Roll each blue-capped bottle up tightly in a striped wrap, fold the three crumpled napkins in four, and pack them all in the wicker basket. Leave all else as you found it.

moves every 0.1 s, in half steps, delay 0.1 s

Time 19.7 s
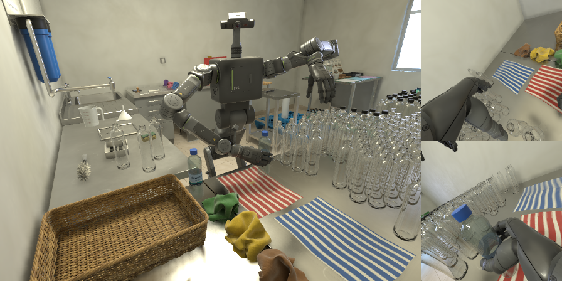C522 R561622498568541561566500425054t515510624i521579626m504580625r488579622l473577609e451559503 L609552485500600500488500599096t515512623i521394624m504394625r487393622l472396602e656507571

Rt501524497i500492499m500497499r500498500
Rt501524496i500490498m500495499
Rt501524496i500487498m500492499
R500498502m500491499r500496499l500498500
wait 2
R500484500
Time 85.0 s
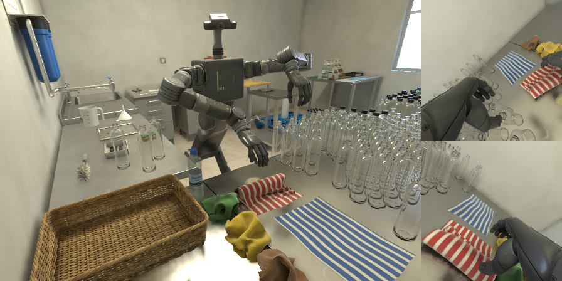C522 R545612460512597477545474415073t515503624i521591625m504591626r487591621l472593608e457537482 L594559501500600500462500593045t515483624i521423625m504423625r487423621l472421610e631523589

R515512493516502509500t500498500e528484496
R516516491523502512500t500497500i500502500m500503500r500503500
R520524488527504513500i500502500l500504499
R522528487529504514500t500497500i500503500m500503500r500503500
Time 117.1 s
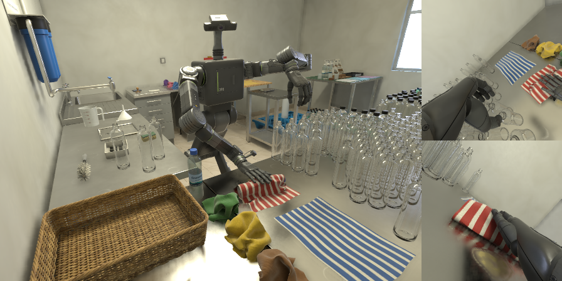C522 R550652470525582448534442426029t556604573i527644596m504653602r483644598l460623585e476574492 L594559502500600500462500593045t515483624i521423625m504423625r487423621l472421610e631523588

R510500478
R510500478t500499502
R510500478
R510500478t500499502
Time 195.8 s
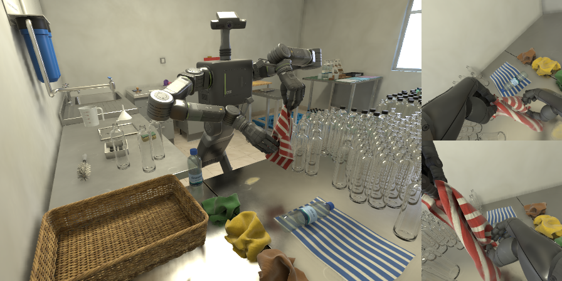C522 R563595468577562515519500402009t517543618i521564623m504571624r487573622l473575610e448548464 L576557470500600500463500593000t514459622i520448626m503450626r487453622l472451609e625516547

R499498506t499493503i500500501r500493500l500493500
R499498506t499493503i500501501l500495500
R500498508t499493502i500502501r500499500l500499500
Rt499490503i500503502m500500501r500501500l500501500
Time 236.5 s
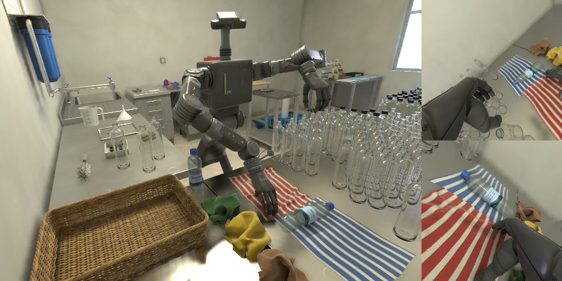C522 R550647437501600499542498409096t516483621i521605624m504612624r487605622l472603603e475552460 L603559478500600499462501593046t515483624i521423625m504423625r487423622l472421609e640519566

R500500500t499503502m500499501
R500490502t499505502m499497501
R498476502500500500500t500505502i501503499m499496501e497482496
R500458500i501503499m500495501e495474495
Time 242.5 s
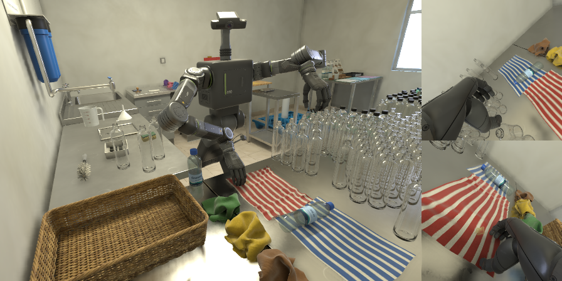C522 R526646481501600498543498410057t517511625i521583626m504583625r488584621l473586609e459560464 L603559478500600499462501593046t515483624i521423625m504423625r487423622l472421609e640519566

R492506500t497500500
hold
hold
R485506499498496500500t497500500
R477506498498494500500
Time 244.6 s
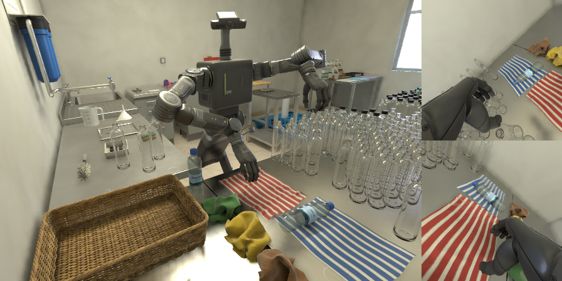C522 R538628461502600496547496412070t515504624i521590626m504590625r488590621l473590609e456549462 L603559478500600499462500593046t515483624i521423625m504423625r487423622l472421609e640519566

R556488446t500497500i500503500m500503500r500503500l500503499
R558488443498504498500
R556490444t500496500i500503500m500503500r500503500l500502499
R556492444496502499500
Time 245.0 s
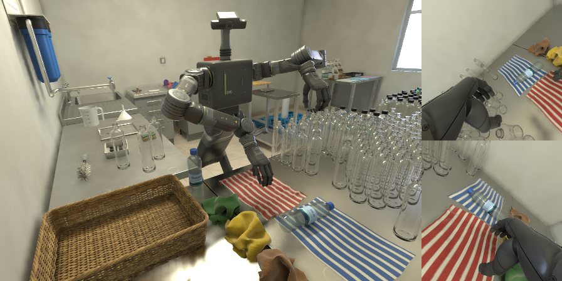C522 R549626450502600496545495411077t515501624i521593626m504593625r488593621l473595607e466547460 L603559478500600499462500593046t515483624i521423625m504423625r487423622l472421609e640519566

R554494442496502499500t500497500i500503500m500503500r500503500l500502499e548496496
R556496442496502499500t500498500l499504498e553498498
R553496440495502497500m500502500e553500500
R552498443495502497500t500499500i500501500m500502500r500501500
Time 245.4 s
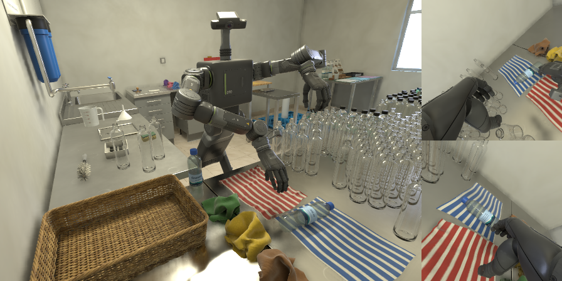C522 R561626437503600494544493410084t515497624i521596626m504596625r488597621l473595607e476547459 L603559478500600499462501593046t515483624i521423625m504423625r487423622l472421609e640519566

R551498439495502497500r500501500
R551500441495502497500t500499500i500501500r500502500l499504498
R549502439493502497500
R549504439493502497500t500499500i500501500m500501500e562512512
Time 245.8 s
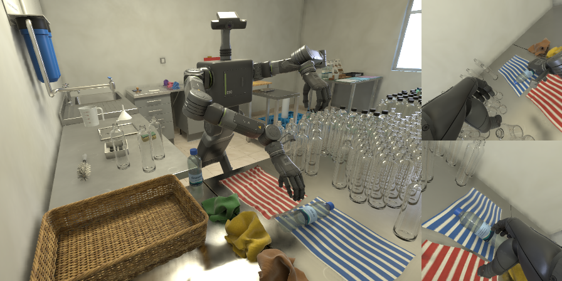C522 R571626425504600491543490410086t515496624i521598626m504598625r488598621l473595607e486548460 L603559478500600499462501593046t515483624i521423625m504423625r487423622l472421609e640519566

R542504447495500497500e558510513
R534502458495500497500
R518500476
R507500493
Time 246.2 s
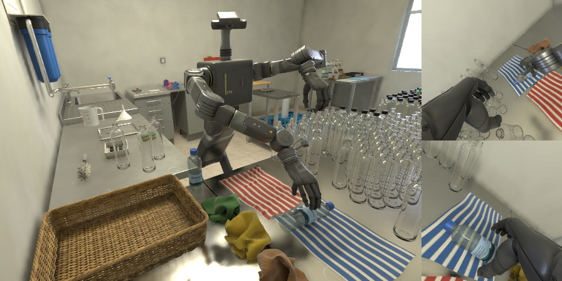C522 R580627414506599488542487410088t515495624i521599626m504598625r488599621l473595607e497550462 L603559478500600499462501593046t515483624i521423625m504423625r487423622l472421609e640519566

hold
hold
hold
R499510496
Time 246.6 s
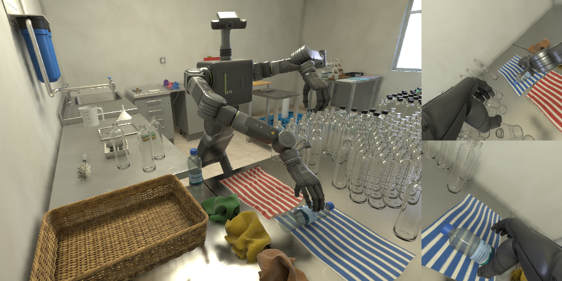C522 R581627413506599488542486410088t515495624i521599626m504598625r488599621l473595607e498551462 L603559478500600499462501593046t515483624i521423625m504423625r487423622l472421609e640519566

R500524492500498500500
R502538491500496500500
R502544491t500502500i500498500m500498500r500499500l499502499
R501548494t501505501i500499500m500499500
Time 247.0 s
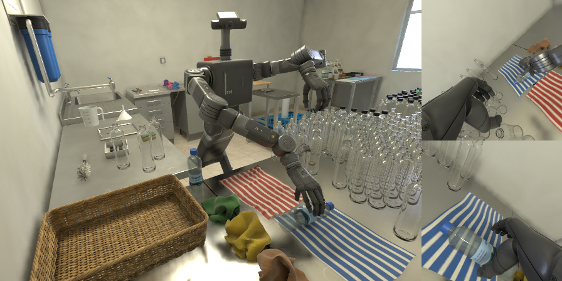C522 R582632411506599488543486411088t515495624i521599626m504598625r488599621l473595607e500554464 L603559478500600499462501593046t515483624i521423625m504423625r487423622l472421609e640519566

R502548498t501510501i500497500m500498500r500498500
R500542500t500501500i500501500m501500500
R498534502t500497500i500499500m500499500
R498518500l500503499
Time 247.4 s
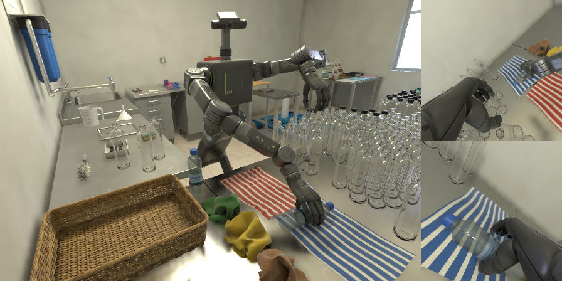C522 R582642410506599488543487411079t515502625i521596626m504597625r488597621l473594607e504561467 L603559478500600499462501593046t515483624i521423625m504423625r487423622l472421609e640519566

hold
R498498502
Rt500501500i500499500m500497500r500497500l500497501
Rt500507500i500494500m500492500r500491500l500491503
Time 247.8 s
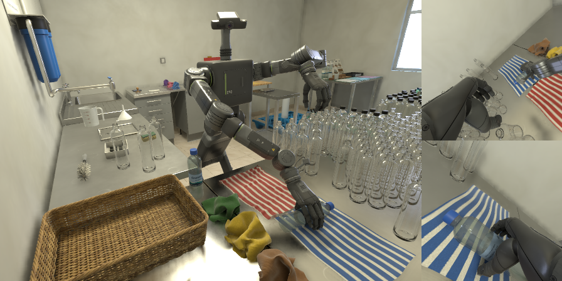C522 R582644410506599488543486411084t515497625i521596626m504596625r488597621l473597606e505563468 L603559478500600499462501593046t515483624i521423625m504423625r487423622l472421609e640519566

Rt500510500i500490500m500488500r500488500l500491503
Rt500509500i500490500m500488500r500488500l500491501
Rt500509500i500490500m500488500r500488500l500489500
Rt500509500i500490500m500488500r500488500l500489500
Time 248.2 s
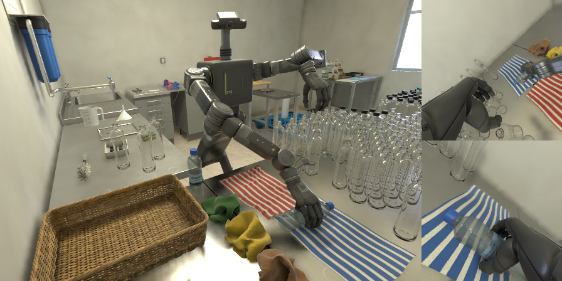C522 R582644410506599488543486411064t515506625i521586626m504584625r488584621l473586609e505563468 L603559478500600499462501593046t515483624i521423625m504423625r487423622l472421609e640519566

Rt500509500i500489500m500489500r500490500l500495500
Rt500496500i500494500m500495500r500499500l500495500
Rt500498499i500498499m500499499r500499500l500495500
Rt500512499i500494499m500498499r500499500
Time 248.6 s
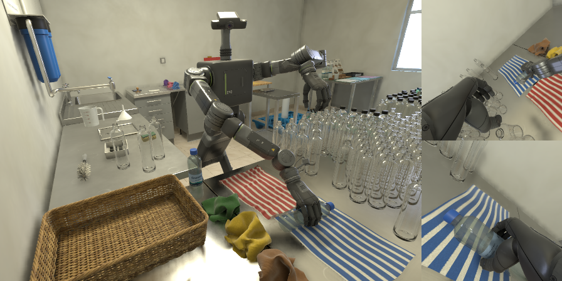C522 R582644410506599488543486411049t516510625i521575626m504574626r487575622l473576609e505563468 L603559478500600499462501593046t515483624i521423625m504423625r487423622l472421609e640519566

Rt501527496i500490498m500496499r500497499
Rt502534493i500486497m500492498r500496499
R500496502t501531493m501491497r500496499
Rt501532493i499482496m501487497
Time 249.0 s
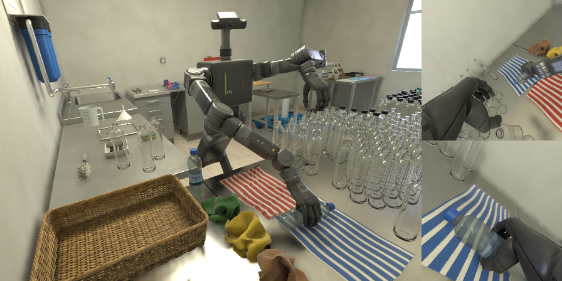C522 R582645410506599488543486411046t516513624i521574625m504573625r487574621l473574609e505563468 L603559478500600499462500593046t515483624i521423625m504423625r487423622l472421609e640519566

Ri499481496
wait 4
R498494502
R499492504
Rt499532492
hold
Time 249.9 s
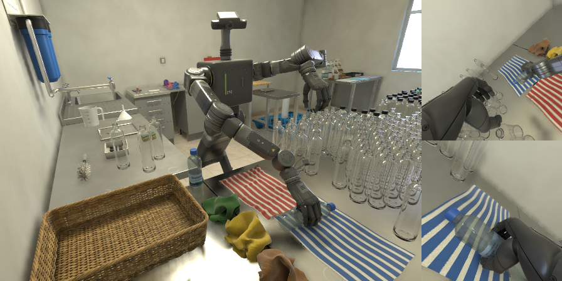C522 R582645410506599488543486411045t516513624i520574626m504572626r487574621l473574609e505563468 L603559478500600499462500593046t515483624i521423625m504423625r487423622l472421609e640519566

hold
R497478505e496482493
R495462507
R493448514
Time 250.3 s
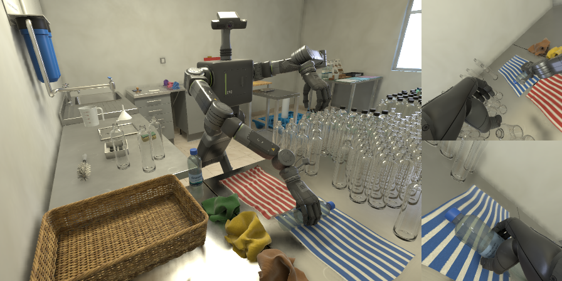C522 R582643410506599488543486411045t516513624i520574626m504572626r487574621l472574609e504562468 L603559478500600499462500593046t515483624i521423625m504423625r487423622l472421609e640519566

R485448526
R475458538500498502500
R466474544502496502500
R462486546505494503500t498532493i500482496m500488496l502498500e454482485
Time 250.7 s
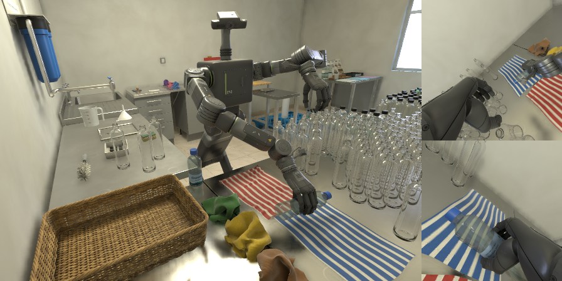C522 R578635416506599488544486411045t516513624i520574626m504572626r487574621l472574609e497556463 L603559478500600499462500593046t515483624i521423625m504423625r487423622l472421609e640519566

R462488544505494503500e458480486
R460488545505496503500
R460490545505496503500
R462490544505496503500i500483496l500499500
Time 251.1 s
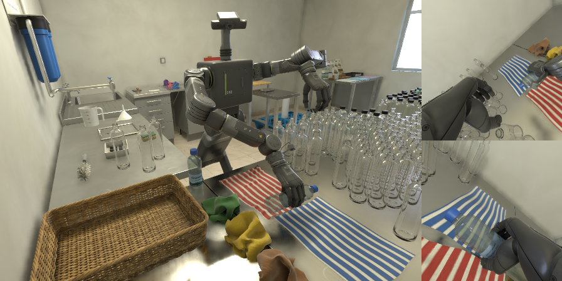C522 R570634424505599490547489412045t515513624i521573626m504572626r487574621l473574609e487553461 L603560478500600500462500593046t515483624i521423625m504423625r487423622l472421609e640519566

R462494546507494503500
R463496548e465492497
R465496548504496501500e469494498
R467500549505496503500e473496499
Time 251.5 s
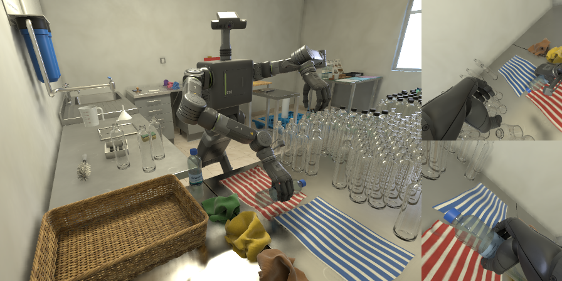C522 R563634433504600494550493414045t515513624i521573626m504572626r487574621l473574609e479551460 L603559478500600499462500593046t515483624i521423625m504423625r487423622l472421609e640519566

R467506548e476502501
R472508542503498504500e482504502
R476506533502498502500e486504501
R488500521
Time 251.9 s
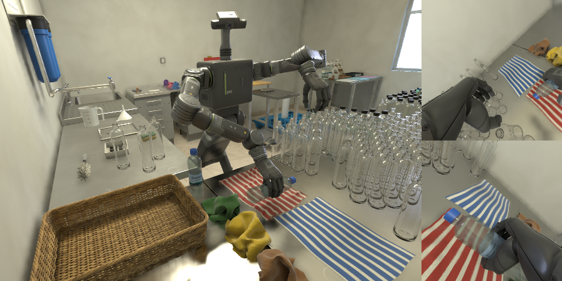C522 R557636442502600496551495414045t515513624i521573626m504572626r487574621l473574609e473552460 L603559478500600499462500593046t515483624i521423625m504423625r487423622l472421609e640519566

hold
hold
R500494502
hold
R500494502500500502500
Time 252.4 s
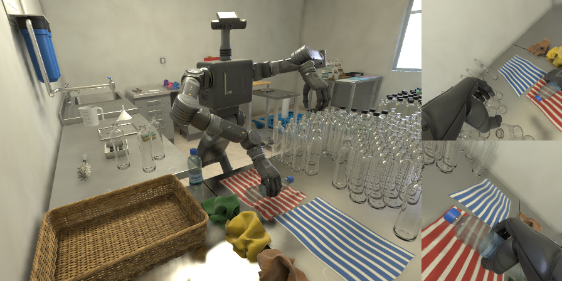C522 R556637443502600497552496415045t515513624i521573626m504572626r487574621l473574609e472552460 L603559478500600499462500593046t515483624i521423625m504423625r487423622l472421609e640519566

B499500500
B491502500
B476506500
L498494511500500500500 B461509500
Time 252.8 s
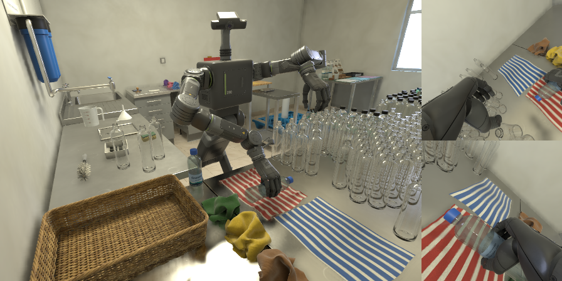C522 R555638445501600497552497415045t515513624i521573626m504572626r487574621l473574609e472552461 L603560479500600500462500593046t515483624i521423625m504423625r487423622l472421609e639519568

B453510500
B453510500
B461509500
B478505500
